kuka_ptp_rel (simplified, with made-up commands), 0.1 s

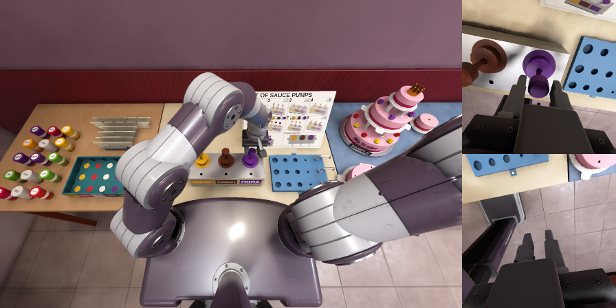R joints 71 -16 38 122 0 36 -71, 139 -414 318, 0 0 -100, 0 -100 0, 21. L joints -41 33 29 82 0 36 41, 384 -91 201, -1 0 -100, 1 -100 0, 40. Torso joints 848. Base. Head 0 62. Camera 6 -2 884, 47 0 -88, 0 -100 0

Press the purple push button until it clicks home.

L: PTP_REL {A1 -0.02, A2 0.09, A3 -0.01, A4 -0.07, A5 0.00, A6 0.00, A7 0.02}
